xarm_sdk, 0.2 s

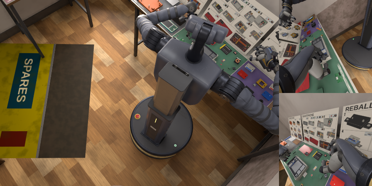R 486 -219 958, -8 79 -61, 99 11 0, 26, tips 16 18 106, 16 76 108, 6 44 75, -10 40 66, -21 39 59. L 411 142 847, -15 3 -99, 17 99 0, 5, tips 18 -32 105, 18 -60 107, 6 -44 73, -9 -40 65, -21 -39 59. Base. Camera -596 -141 2164, 33 22 -92, 62 -79 4
right.set_servo_cartesian([485.9, -218.6, 958.4, 179.9, -52.3, 96.2])
right.set_gripper_position(234)
right.move_thumb(16.4, 18.3, 106.4)
right.move_index(16.2, 75.7, 107.7)
right.move_middle(5.7, 44.0, 74.5)
right.move_ring(-10.1, 39.8, 66.2)
right.move_little(-21.1, 39.4, 59.2)
left.set_servo_cartesian([410.7, 141.7, 847.1, 179.8, -9.0, 170.5])
left.set_gripper_position(44)
left.move_thumb(17.8, -31.9, 105.4)
left.move_index(18.2, -60.2, 106.9)
left.move_middle(6.0, -43.6, 73.2)
left.move_ring(-9.5, -40.2, 65.4)
left.move_little(-20.9, -39.2, 58.9)
base.move(0.0, 0.0, 0.0)

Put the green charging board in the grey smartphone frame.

right.set_servo_cartesian([486.1, -218.9, 957.9, 180.0, -52.3, 96.2])
right.set_gripper_position(235)
right.move_ring(-10.2, 39.9, 65.9)
right.move_little(-20.7, 39.4, 59.2)
left.set_servo_cartesian([413.1, 181.6, 835.5, 179.9, -8.7, 170.4])
left.set_gripper_position(45)
left.move_thumb(17.8, -32.5, 106.3)
left.move_index(18.2, -61.9, 107.8)
left.move_middle(6.1, -43.6, 74.1)
left.move_ring(-9.8, -40.2, 66.1)
left.move_little(-21.3, -38.7, 59.3)
base.move(0.1, 0.0, 0.0)
